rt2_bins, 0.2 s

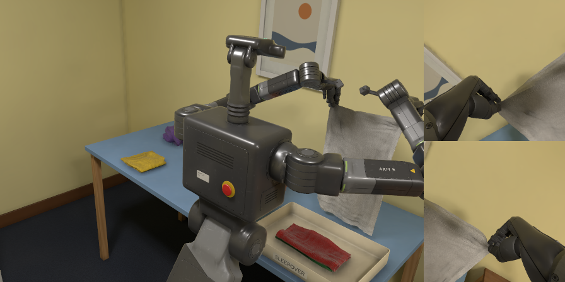R 549 -271 1258, 42 -1 -91, 91 -3 42, 0, tips 15 38 124, 21 50 126, 4 48 124, -12 47 121, -28 49 109. L 558 -8 1259, 42 -1 -91, -91 3 -42, 0, tips 15 -38 126, 22 -53 126, 4 -52 126, -13 -47 122, -28 -49 109. Base. Camera -838 -694 1721, 67 63 -40, 70 -71 3

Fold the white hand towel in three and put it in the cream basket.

0 128 128 128 128 128 128 255 128 128 128 128 128 128 128 128 128 128 128 128 128 128 128 128 128 128 128 128 128 255 128 128 128 128 128 128 128 128 128 128 128 128 128 128 128 128 128 128
